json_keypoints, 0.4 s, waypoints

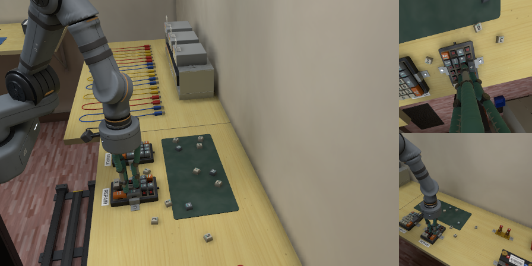R 415 -70 44, 1 0 -100, 50 -87 0, 22. Base. Camera 486 -831 687, 14 83 -54, 98 -17 -1
{"arm": {"points": [414.1, -70.0, 164.3, 404.7, -51.5, 44.2, 425.4, -87.5, 44.3]}, "base": [0.0, 0.0, 0.000]}

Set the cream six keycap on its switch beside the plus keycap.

{"arm": {"points": [414.8, -69.3, 166.3, 401.1, -45.6, 46.2, 429.0, -93.4, 46.3]}, "base": [0.0, -0.6, 0.000]}
